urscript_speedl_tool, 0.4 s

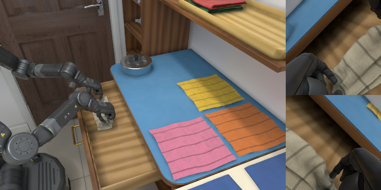R -201 786 829, 4 100 3, 86 -5 51, 13, tips 15 26 124, 16 63 125, 6 44 74, -10 40 66, -22 40 59. L -285 787 1003, 5 100 1, -99 5 -15, 5, tips 16 -33 123, 16 -62 124, 7 -44 71, -10 -40 64, -21 -39 58. Base. Camera 1470, -2 61 79, 100 3 0

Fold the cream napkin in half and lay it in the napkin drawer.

speedl(in_tool([0.000, -0.006, -0.047, 0.00, 0.00, 0.00]), a=5) # right
rq_move(221) # right
set_thumb([-0.002, -0.014, 0.005]) # right
set_index([-0.004, 0.019, 0.005]) # right
set_middle([0.000, 0.000, 0.008]) # right
set_ring([0.000, 0.000, 0.009]) # right
set_little([-0.002, 0.000, 0.005]) # right
speedl(in_tool([0.001, 0.006, -0.050, 0.00, 0.00, 0.00]), a=5) # left
rq_move(221) # left
set_thumb([-0.004, 0.026, 0.004]) # left
set_index([-0.004, -0.016, 0.003]) # left
set_middle([0.000, -0.001, 0.011]) # left
set_ring([0.000, 0.000, 0.007]) # left
set_little([-0.003, -0.001, 0.009]) # left
set_base([0.000, 0.000, 0.000])
